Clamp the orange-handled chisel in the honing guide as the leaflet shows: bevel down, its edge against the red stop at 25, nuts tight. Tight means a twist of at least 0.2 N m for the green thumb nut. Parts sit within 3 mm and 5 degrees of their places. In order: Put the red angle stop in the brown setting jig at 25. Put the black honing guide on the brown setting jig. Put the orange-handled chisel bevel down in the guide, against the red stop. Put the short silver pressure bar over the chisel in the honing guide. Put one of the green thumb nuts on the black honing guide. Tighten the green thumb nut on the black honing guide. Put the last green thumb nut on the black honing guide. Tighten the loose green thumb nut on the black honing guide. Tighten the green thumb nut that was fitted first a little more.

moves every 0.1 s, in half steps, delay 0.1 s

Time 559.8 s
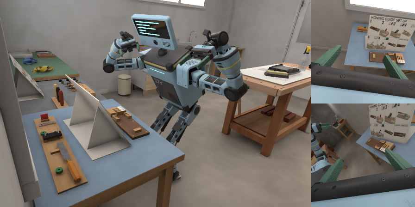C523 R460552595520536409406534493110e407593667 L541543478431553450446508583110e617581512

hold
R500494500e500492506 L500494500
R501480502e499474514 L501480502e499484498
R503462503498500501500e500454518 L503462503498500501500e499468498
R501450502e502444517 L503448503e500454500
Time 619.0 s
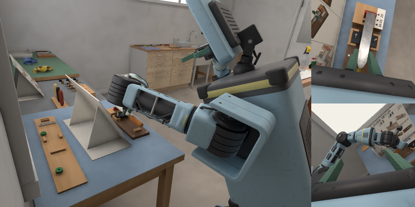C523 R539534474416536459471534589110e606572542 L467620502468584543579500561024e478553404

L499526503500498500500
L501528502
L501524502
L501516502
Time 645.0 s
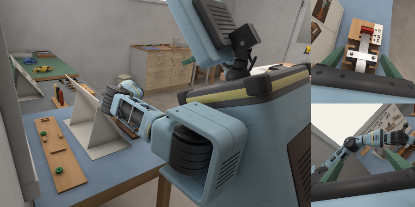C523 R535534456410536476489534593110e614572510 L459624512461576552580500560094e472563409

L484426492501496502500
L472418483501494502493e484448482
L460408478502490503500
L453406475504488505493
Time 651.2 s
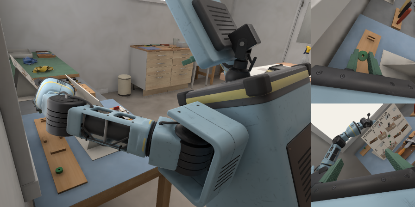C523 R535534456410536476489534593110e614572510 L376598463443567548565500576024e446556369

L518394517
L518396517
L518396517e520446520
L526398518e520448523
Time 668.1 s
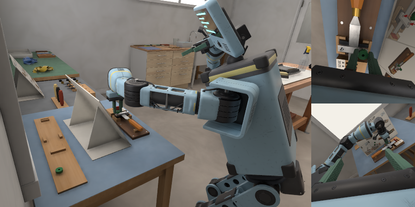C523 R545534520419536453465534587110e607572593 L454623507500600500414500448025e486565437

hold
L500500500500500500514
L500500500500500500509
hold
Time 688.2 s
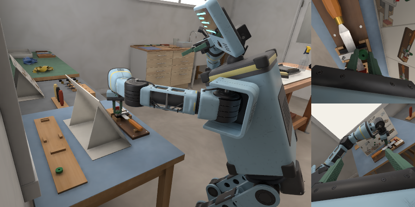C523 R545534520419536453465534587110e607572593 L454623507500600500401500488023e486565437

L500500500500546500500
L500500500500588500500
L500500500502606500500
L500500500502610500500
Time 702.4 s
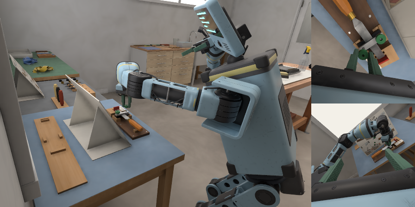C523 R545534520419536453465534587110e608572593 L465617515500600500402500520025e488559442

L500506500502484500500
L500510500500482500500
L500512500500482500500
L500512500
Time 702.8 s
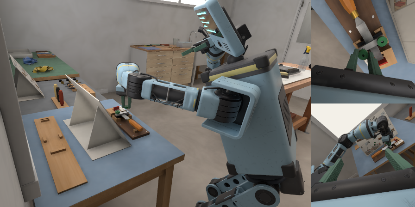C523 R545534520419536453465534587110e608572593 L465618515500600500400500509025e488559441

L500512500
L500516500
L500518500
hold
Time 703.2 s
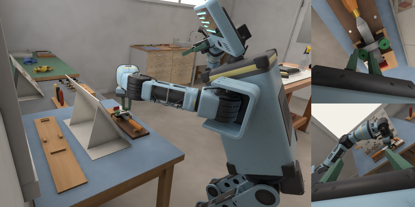C523 R545534520419536453465534587110e608572593 L465622515500600500400500507025e488561441

L500502500500498500500
hold
hold
L500500500500546498500
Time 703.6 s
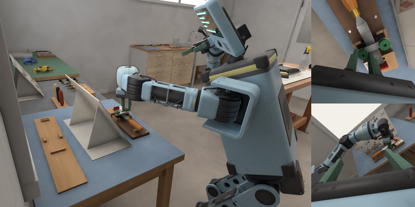C523 R545534520419536453465534587110e608572593 L465622515500600501400500506025e488561441

L500500500500592498500e502496498
L500500500500610500500
L500500500500610500500
L500500500500610500500
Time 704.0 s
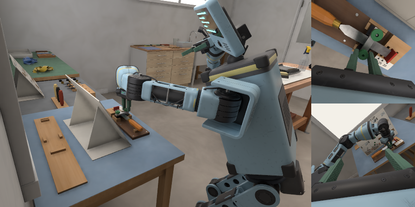C523 R545534520419536453465534587110e608572593 L465623515500600501432500573025e488561441

L500500500500608500500
L500500500500610500500
L500500500500610500500
L500500500500610500500
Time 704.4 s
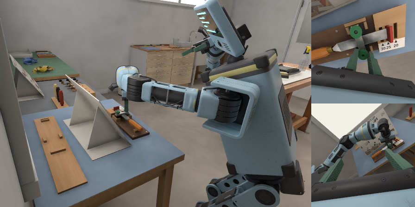C523 R545534520419536453465534587110e608572593 L465623515500600500507500600025e488562442

L500500500500610500500
L500500500502610500500
L500500500502610500500
L500500500500610500500
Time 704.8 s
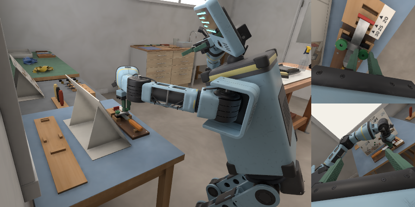C523 R545534520419536453465534587110e608572593 L465623515500600500579499562025e488563441

L500500500502610500500
L500500500502610500500
L500500500502610500500
L500500500502610500500e498494498
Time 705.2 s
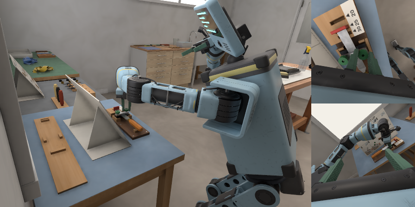C523 R545534520419536453465534587110e608572593 L465623515500600500599500484025e488564441

L500500500502610500500
L500500500502608500500
L500500500502610500500
L500500500500612500500
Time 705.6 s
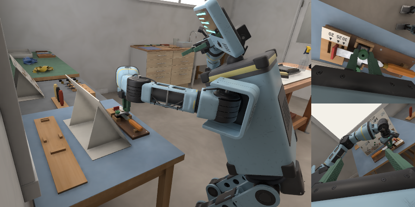C523 R545534520419536453465534587110e607572593 L465623515500600501554501416025e488563441

L500500500500610500500
L500500500502610500500
L500500500502608500500
L500500500500608500500
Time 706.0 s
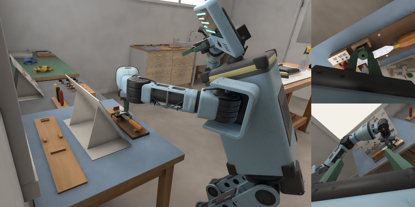C523 R545534520419536453465534587110e607572593 L465623515500600501475501403025e488564441

L500500500500610500500
L500500500502610500500
L500500500502604500500
L500500500500564500500
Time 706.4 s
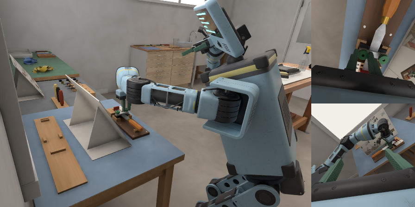C523 R545534520419536453465534587110e607572593 L465623515500600501417501444025e488564441

L500500500500522500500
L500500500500504500500
hold
hold
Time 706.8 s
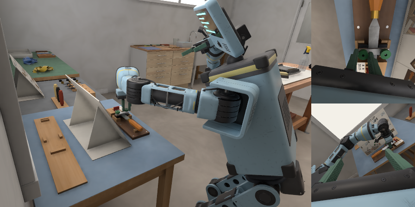C523 R545534520419536453465534587110e607572593 L465623515500600501408500461025e488564441

L500500500500500500515
L500500500500500500509
hold
hold
L500500500500492500500
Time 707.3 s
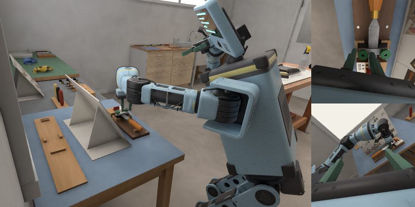C523 R545534520419536453465534587110e607572593 L465623515500600500408500461034e488564441

L500500500500454500500e500492500
L500500500500412500500
L500500500500394500500
L502500500500390498500
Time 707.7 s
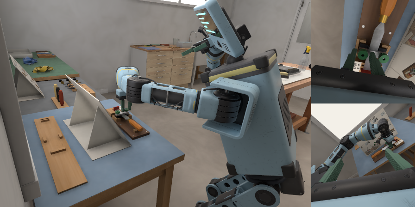C523 R545534520419536453465534587110e607572593 L465623515500600501434500425034e488563441

L502500500500390498500
L500500500500388500500
L500500500500388500500
L500500500500390500500
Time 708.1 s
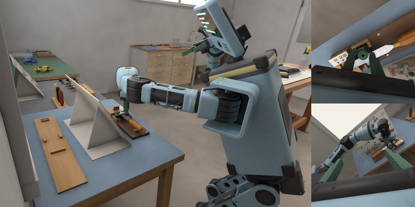C523 R545534520419536453465534587110e607572593 L465623515500600501501501400034e488564441

L500500500500390500500
L500500500500390500500
L500500500500390498500
L500500500500388498500e500492504
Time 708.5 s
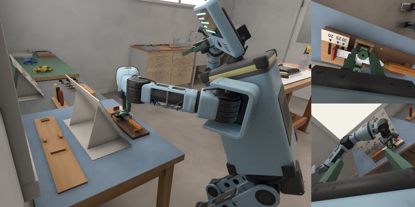C523 R545534520419536453465534587110e607572593 L465623515500600501581501442034e488564441

L500500500498388500500
L500500500498390500500
L500502500500390500500
L500500500500390500500
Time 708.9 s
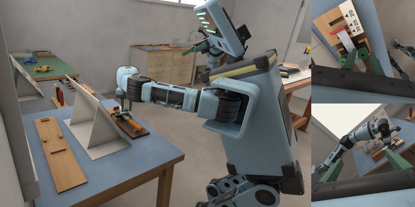C523 R545534520419536453465534587110e607572593 L465623515500600500599500512034e488563441

L500500500500390500500
L500500500500390500500
L500500500500388500500
L500500500498390500500
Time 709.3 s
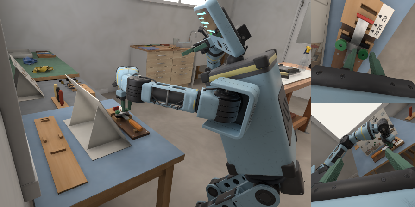C523 R545534520419536453465534587110e607572593 L465623515500600501549499587034e488563441

L500500500498390500500
L500500500500390500500
L500500500500390500500e500492500
L500500500500390500500
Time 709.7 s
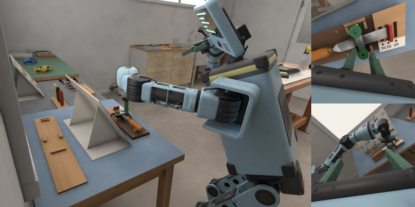C523 R545534520419536453465534587110e607572593 L465623515500600501478499598034e488562441

L500498500500390500500
L500500500500388498500
L500500500500390498500
L500500500498396500500
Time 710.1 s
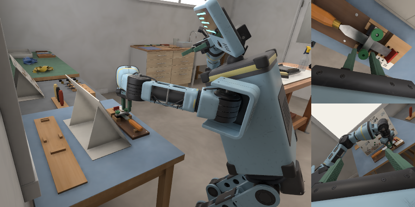C523 R545534520419536453465534587110e607572593 L465623515500600501408500540034e488561441

L500500500498436500500
L500500500500478500500
hold
hold
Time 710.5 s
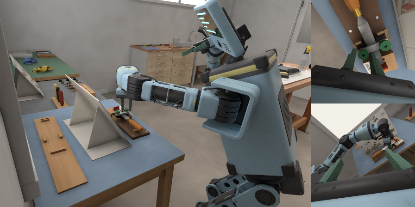C523 R545534520419536453465534587110e607572593 L465623515500600500400500502034e488561441

L500500500500500500466
hold
hold
hold
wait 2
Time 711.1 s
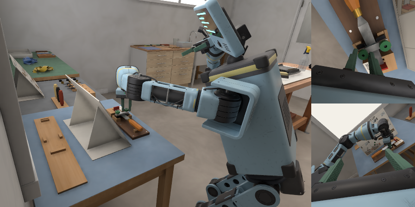C523 R545534520419536453465534587110e607572593 L465623515500600501400500501024e488561441

L500500500500508500500
L500500500500546500500
L500500500500588500500
L500500500500608500500
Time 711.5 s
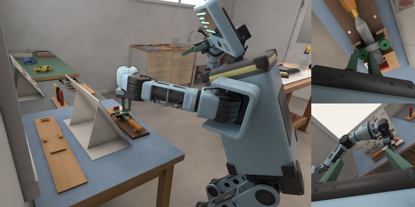C523 R545534520419536453465534587110e607572593 L465623515500600500401500516023e488561441

L500500500502610500500
L500500500502610500500
L500500500500610500500
L500500500500610500500
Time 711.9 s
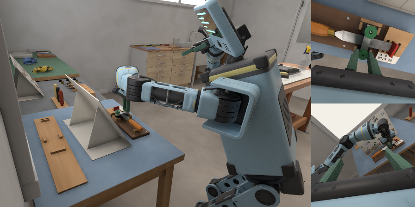C523 R545534520419536453465534587110e607572593 L465623515500600501454499589023e488563441

L502500500502610500500e498496500
L502500500502612500500
L500500500500612500500
L500500500500612500500
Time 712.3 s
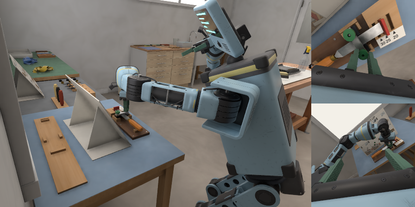C523 R545534520419536453465534587110e607572593 L465623515500600501535500594023e488562441

L500500500502610500500
L500500500502610500500
L500500500500610500500
L500500500500610500500
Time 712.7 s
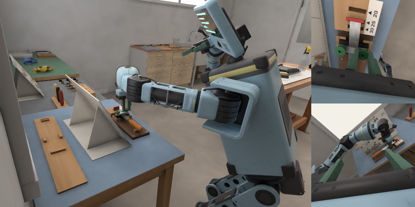C523 R545534520419536453465534587110e607572593 L465623515500600501589500546023e488563441

L500500500500612500500
L500500500502612500500
L500500500502610498500
L500500500500610498500
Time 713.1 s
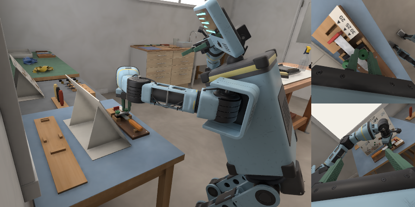C523 R545534520419536453465534587110e607572593 L465623515500600500594501465023e488564441

L500500500500610500500e502494498
L500500500500612500500
L500500500500612500500
L500500500500612500500
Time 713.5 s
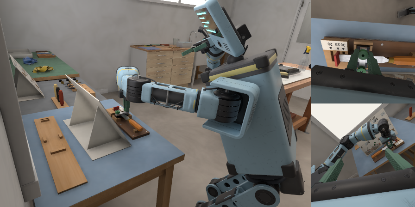C523 R545534520419536453465534587110e608572593 L465623515500600500527500404023e488563441

L500500500500610500500
L500500500500610500500
L500500500500610500500
L500500500500612500500
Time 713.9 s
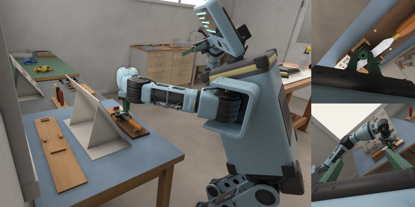C523 R545534520419536453465534587110e608572593 L465623515500600501456501410023e488564441

L500500500500604500500
L500500500500564500500
hold
L500500500500504500500
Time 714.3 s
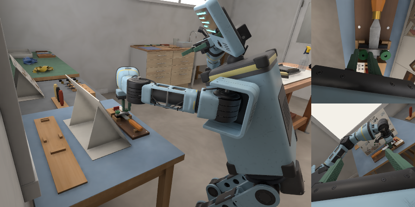C523 R545534520419536453465534587110e608572593 L465623515500600501409500459023e488564441

hold
hold
L500500500500500500514
L500500500500500500511
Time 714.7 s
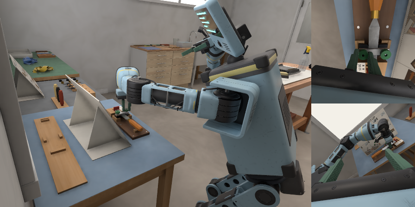C523 R545534520419536453465534587110e608572593 L465623515500600501408500461023e488564441

hold
hold
L500500500500492500500
L500500500500452500500
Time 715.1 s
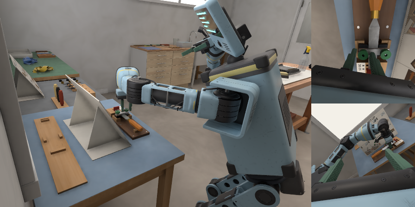C523 R545534520419536453465534587110e608572593 L465623515500600501408500461034e488564441

L500500500500412500500
L500500500500394500500
L500500500500390500500e500492498
L500500500500388498500
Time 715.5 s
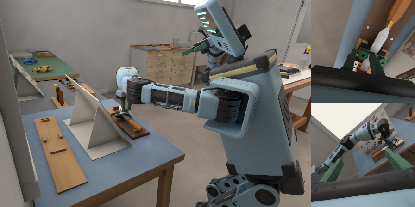C523 R545534520419536453465534587110e607572593 L465623515500600501451500413034e488564441

L500498500500388498500
L500500500500390500500
L500500500498390500500
L500500500500390500500
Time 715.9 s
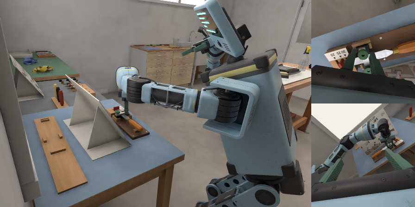C523 R545534520419536453465534587110e607572593 L465623515500600501522501402034e488563441

L502500500500390500500
L500500498500388500500
L500500500500390500500
L500500500500390500500
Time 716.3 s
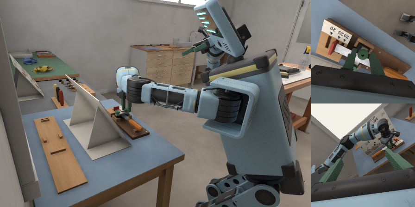C523 R545534520419536453465534587110e607572593 L465623515500600501592500461034e488564441

L500500500500390500500
L500500500500390500500e500492500
L500500500500388498500
L500498502500388498500
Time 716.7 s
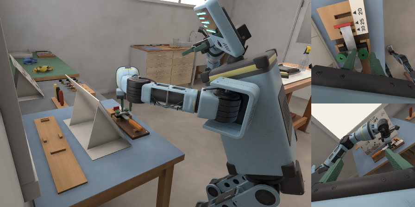C523 R545534520419536453465534587110e607572593 L465623515500600501591500542034e488563441

L500502500498390500500
L500500500498390500500
L500500500500390500500
L500500500500390500500
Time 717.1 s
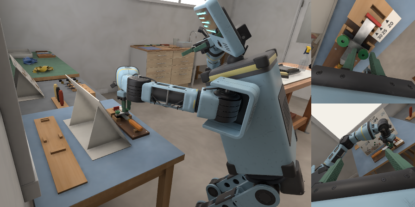C523 R545534520419536453465534587110e608572593 L465623515500600500540499592034e488563441

L500500500500390500500
L500500500498388500500
L500500500498388500500e502492500
L500500500500390500500
